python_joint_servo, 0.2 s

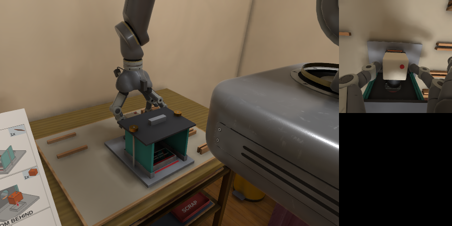R joints -4 54 -4 99 -4 33 75, 608 1 112, -2 -2 -100, 7 -100 2, 70, tips 0 -48 175, 30 120 161, 0 46 178, -30 117 163. Torso joints 974. Base. Camera -20 363 504, 69 -57 -45, -61 -79 7
arm.servo_j([-0.065, 0.936, -0.067, 1.724, -0.078, 0.580, 1.317])
arm.gripper.move(0.070)
arm.move_thumb(0.000, -0.048, 0.175)
arm.move_index(0.030, 0.120, 0.161)
arm.move_middle(0.000, 0.046, 0.178)
arm.move_ring(-0.030, 0.117, 0.163)
torso.move(0.974)
base.move(0.000, 0.000, 0.000)

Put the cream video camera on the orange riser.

arm.servo_j([-0.065, 0.935, -0.067, 1.724, -0.078, 0.580, 1.317])
arm.gripper.move(0.071)
arm.move_thumb(0.000, -0.049, 0.175)
arm.move_index(0.030, 0.124, 0.158)
arm.move_ring(-0.030, 0.123, 0.158)
